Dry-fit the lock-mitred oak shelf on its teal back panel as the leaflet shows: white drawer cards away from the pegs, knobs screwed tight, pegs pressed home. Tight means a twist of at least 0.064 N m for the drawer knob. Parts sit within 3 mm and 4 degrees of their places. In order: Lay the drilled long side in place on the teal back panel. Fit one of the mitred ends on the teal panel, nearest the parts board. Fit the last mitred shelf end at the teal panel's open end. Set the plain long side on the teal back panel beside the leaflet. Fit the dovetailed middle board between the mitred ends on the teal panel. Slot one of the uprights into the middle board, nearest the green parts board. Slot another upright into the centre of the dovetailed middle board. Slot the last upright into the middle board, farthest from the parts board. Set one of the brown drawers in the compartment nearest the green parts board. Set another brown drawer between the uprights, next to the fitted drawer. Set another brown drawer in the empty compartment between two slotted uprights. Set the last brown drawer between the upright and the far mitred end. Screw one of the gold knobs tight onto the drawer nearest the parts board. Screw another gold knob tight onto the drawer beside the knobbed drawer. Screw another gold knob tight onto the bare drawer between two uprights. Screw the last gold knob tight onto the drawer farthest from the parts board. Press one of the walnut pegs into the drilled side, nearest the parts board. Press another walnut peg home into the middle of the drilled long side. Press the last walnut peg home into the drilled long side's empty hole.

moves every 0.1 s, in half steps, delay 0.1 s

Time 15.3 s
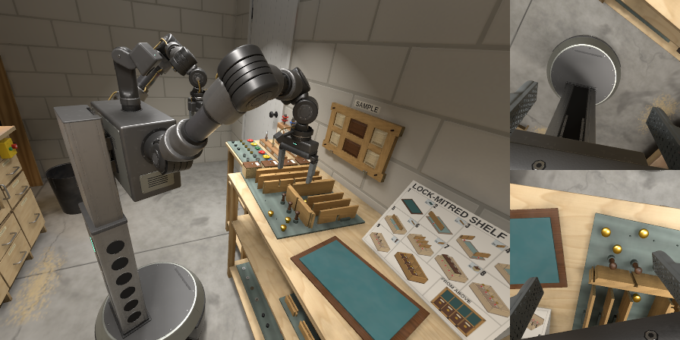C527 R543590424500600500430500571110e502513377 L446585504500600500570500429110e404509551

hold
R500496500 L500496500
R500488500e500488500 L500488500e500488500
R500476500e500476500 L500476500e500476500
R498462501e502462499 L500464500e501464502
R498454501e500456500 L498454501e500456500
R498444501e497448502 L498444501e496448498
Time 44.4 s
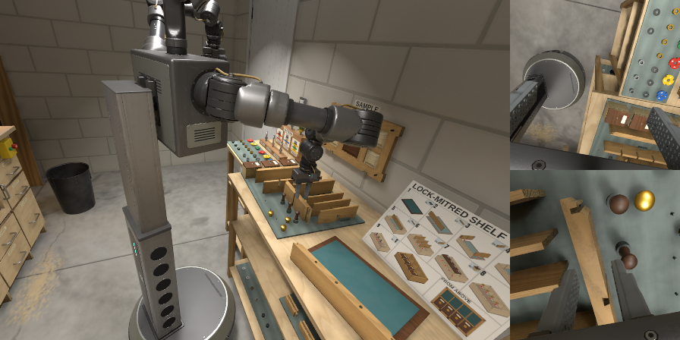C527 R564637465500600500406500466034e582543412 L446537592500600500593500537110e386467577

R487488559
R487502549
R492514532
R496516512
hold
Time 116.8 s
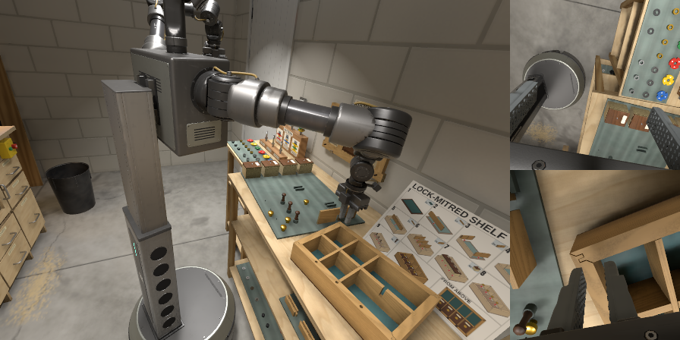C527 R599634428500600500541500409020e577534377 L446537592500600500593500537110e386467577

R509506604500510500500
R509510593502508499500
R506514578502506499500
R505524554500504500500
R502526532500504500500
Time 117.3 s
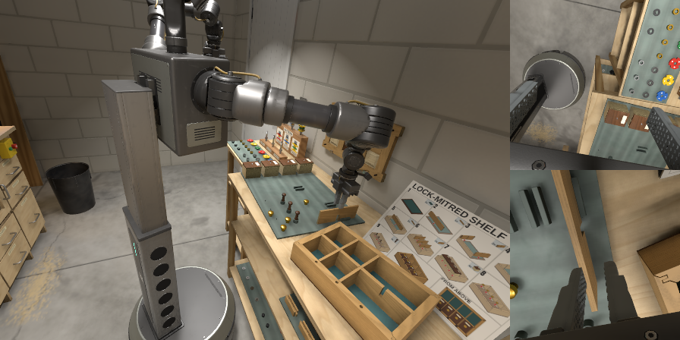C527 R601636451500600500535500406020e582537400 L446537592500600500593500537110e386467577

R502516513
R501504504
R500500500
hold
hold
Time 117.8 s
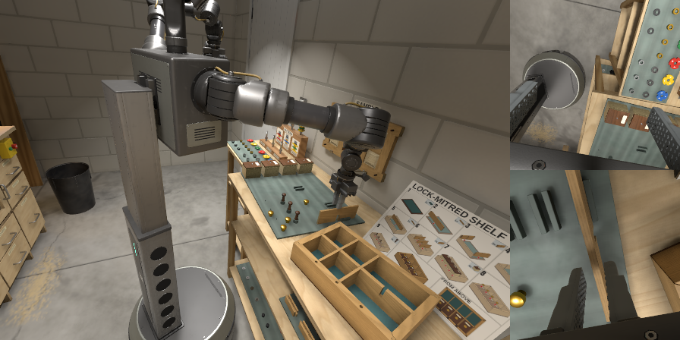C527 R601639454500600500534500406020e582540405 L446537592500600500593500537110e386467577

R500508500
R500520500
R499532498
R501536497
R499534498500498500500
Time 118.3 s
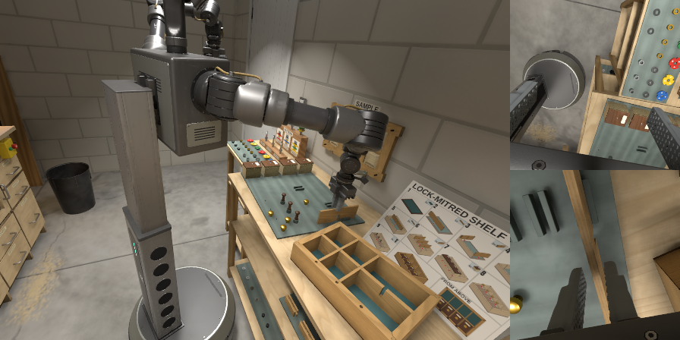C527 R601643454500600500533500406020e582542406 L446537592500600500593500537110e386467577

R500530500
R500520500
R500510500
hold
hold
R500498500500500500480
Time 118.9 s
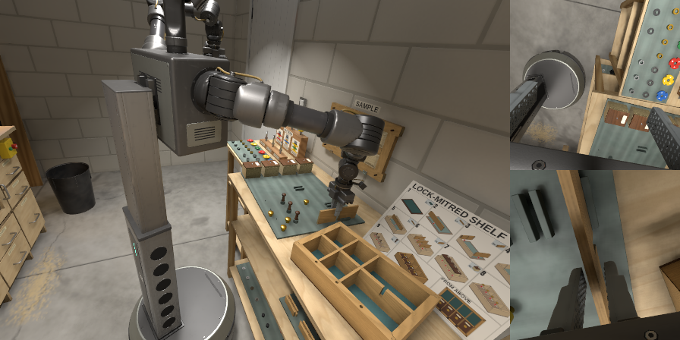C527 R601649454500600500534500406020e581546407 L446537592500600500593500537110e386467577

hold
hold
R500500500
R500492500
R500474500e503478493
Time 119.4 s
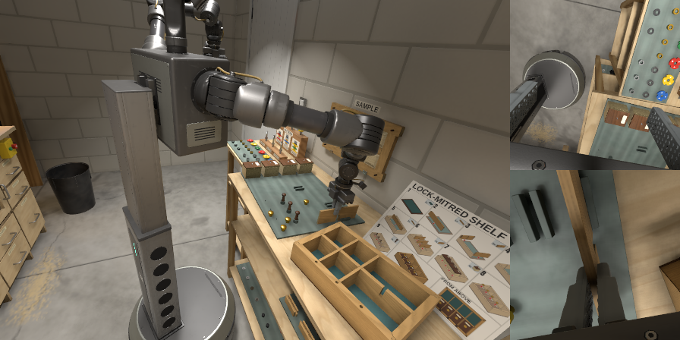C527 R601649454500600500534500406007e581546407 L446537592500600500593500537110e386467577

R499448498e504462485
R496424493
R484414479500498500500
R467420454
R452432428500496500500
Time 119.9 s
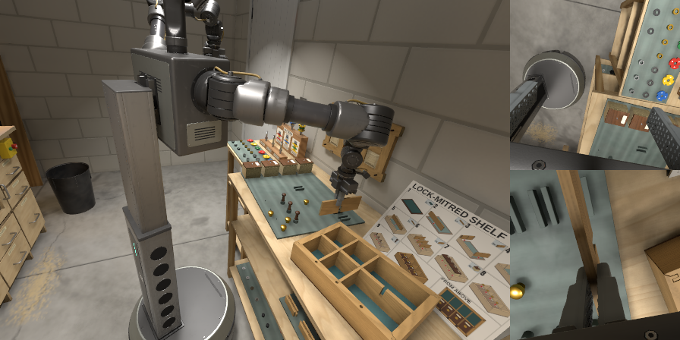C527 R599634452500600500535500406007e582537402 L446537592500600500593500537110e386467577

R445450407501494502500
R445464395501492502500
R449476387499492503500
R457482385498492501500
R468488382498492501500
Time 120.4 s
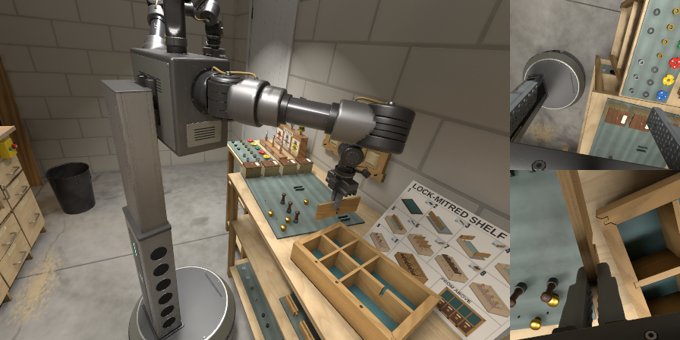C527 R587623428500600501540500408007e577531376 L446537592500600500593500537110e386467577

R478490380500492500500
R490490377500492500500
R504490375500492500500
R518490378500490500500
R530490382500490500500
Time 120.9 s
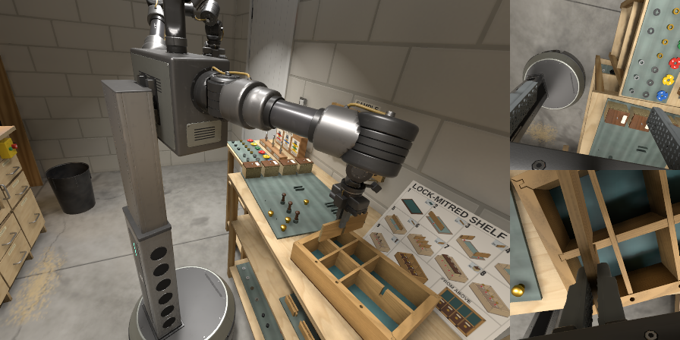C527 R584621399500600501546501411007e562531349 L446537592500600500593500537110e386467577

R541490384497492499500
R550494388497492499500
R559502394499492498500
R562512401500492500500
R562526413500494500500
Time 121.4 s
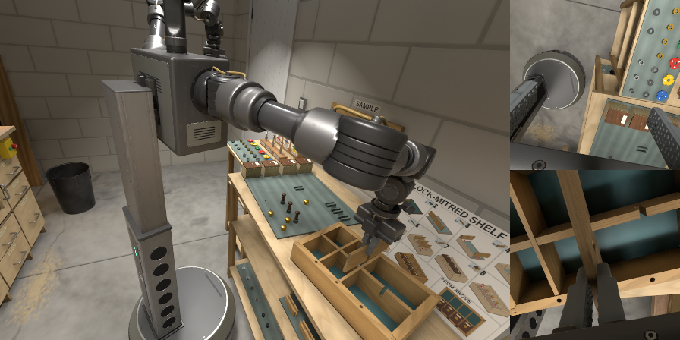C527 R595620371500600500553501415007e550531338 L446537592500600500593500537110e386467577

R556536432499496498500
R539544457
R522538478499498498500
R507522493
hold
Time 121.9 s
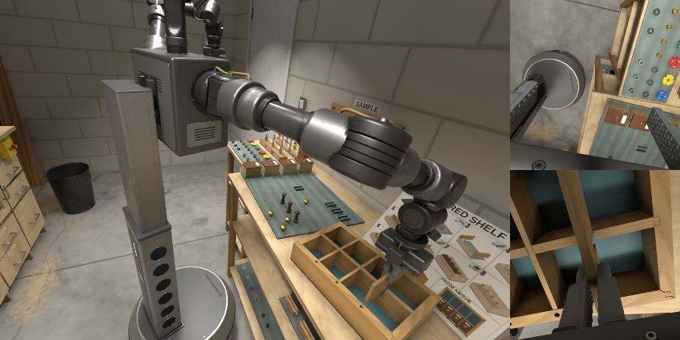C527 R605629358500600500555501416007e554532341 L446537592500600500593500537110e386467577

hold
hold
hold
R499504503
R499508503
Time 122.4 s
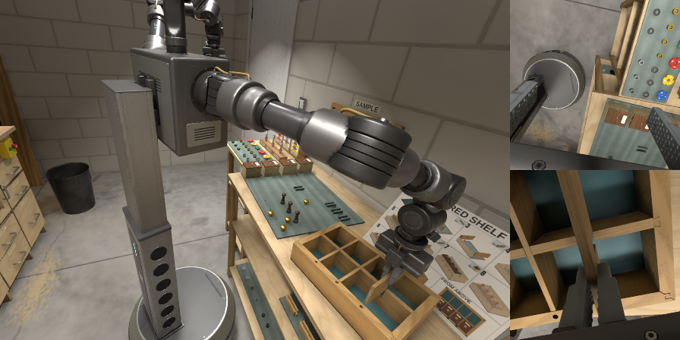C527 R605629358500600500555500417007e554532341 L446537592500600500593500537110e386467577

R498512501
R500512500
R500512500
R500510500
R500512500
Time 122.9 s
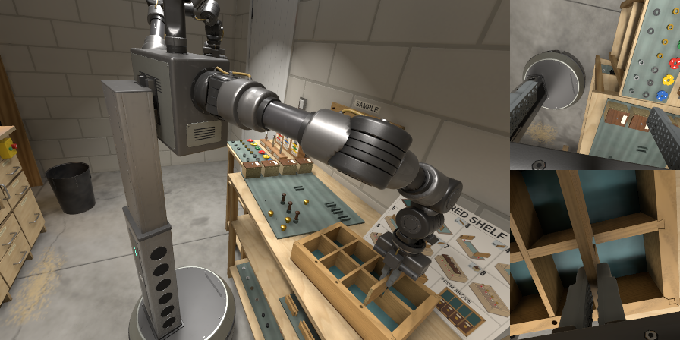C527 R605632359500600500555500417007e555532342 L446537592500600500593500537110e386467577

R500512500
R498512501
R498510501
R500510500
R500512500
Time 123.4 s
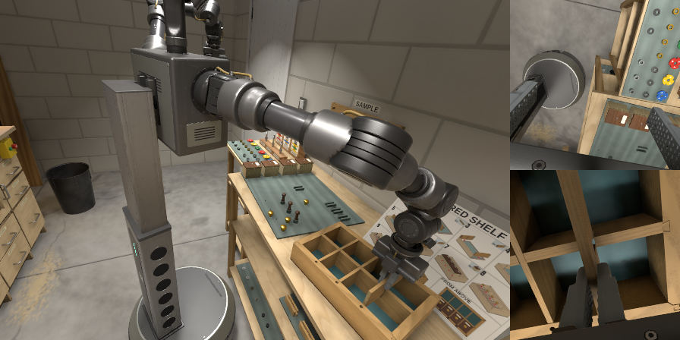C527 R605635359500600500555500417007e556533343 L446537592500600500593500537110e386467577

R500512500
R500512500
R500510500
R500510500
R500512500
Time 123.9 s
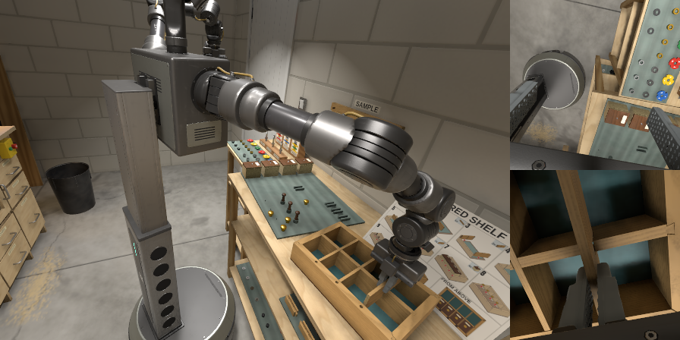C527 R605638359500600500555500417007e557533344 L446537592500600500593500537110e386467577

R498512501
R498512501
R500510500
R500508500
hold
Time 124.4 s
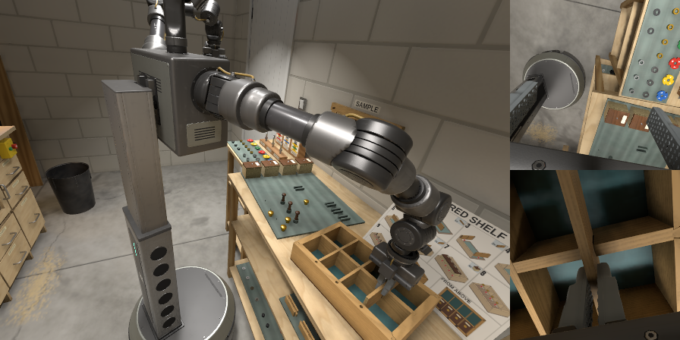C527 R605641359500600500555500417007e558534345 L446537592500600500593500537110e386467577

hold
hold
R500510500
R500522500500498500500
R500528500
R501524502
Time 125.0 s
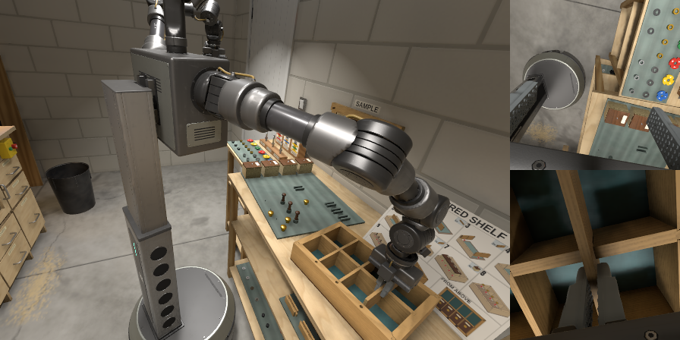C527 R605643359500600500555500417007e559535346 L446537592500600500593500537110e386467577

R500520500
R500516500
R500510500
hold
hold
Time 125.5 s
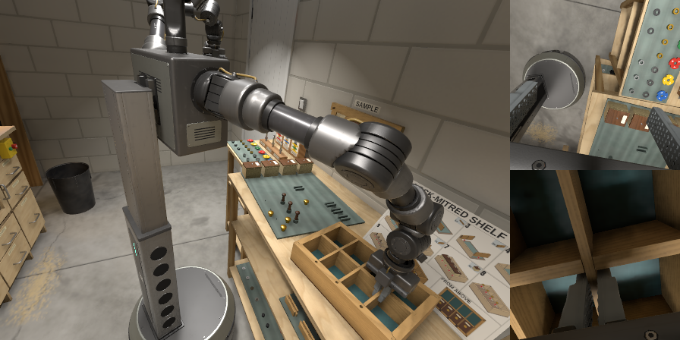C527 R605648359500600500556500417007e560537348 L446537592500600500593500537110e386467577

hold
R500502500500500500510
R500502500500500500507
hold
hold
R500496500
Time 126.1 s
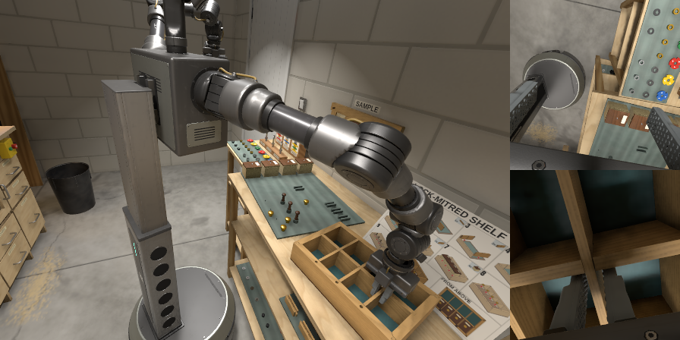C527 R605648359500600500556500417014e560537348 L446537592500600500593500537110e386467577

R500480500
R498458501
R497440502500502500500
R493432507500506500500
R484442520500516500500
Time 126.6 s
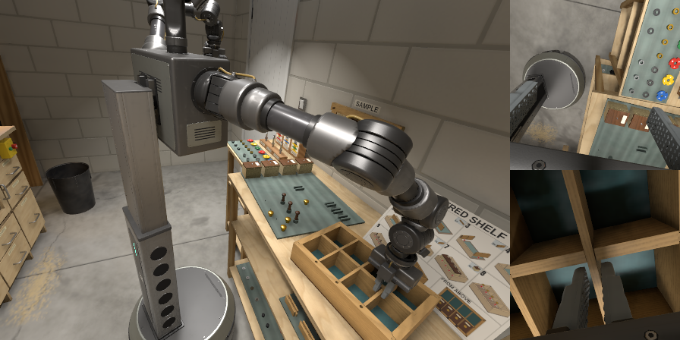C527 R605641359500600500556500417014e558535345 L446537592500600500593500537110e386467577

R475456531500524500500
R467472541500532500500
R465484545500536500500
R465496542500534500500
R471504536500530500500
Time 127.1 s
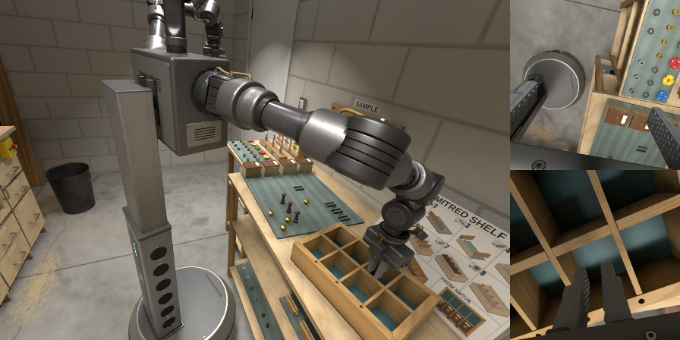C527 R599631366501600500537500407014e553532340 L446537592500600500593500537110e386467577

R477516527501522502500
R484524520501514502500
R492520510501508502500
hold
hold
